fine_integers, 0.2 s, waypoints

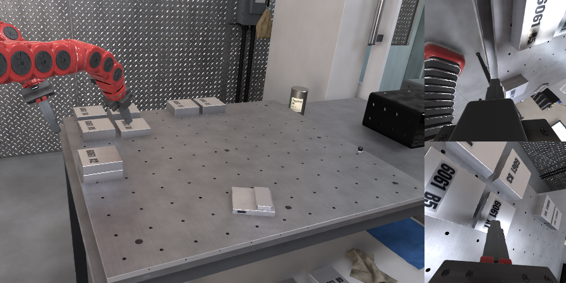R 853 -108 54, 56 5 -83, 78 -36 50, 0. L 647 6 72, -14 -56 -81, 67 -66 34, 0. Camera -163 -741 525, 87 28 -41, 34 -94 7
85305,-10826,5429,22643,15744,7336,0,64699,632,7176,24340,8786,-4680,0

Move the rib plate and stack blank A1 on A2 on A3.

85865,-10451,5364,22230,15721,7580,138,64698,615,7185,24337,8785,-4678,0
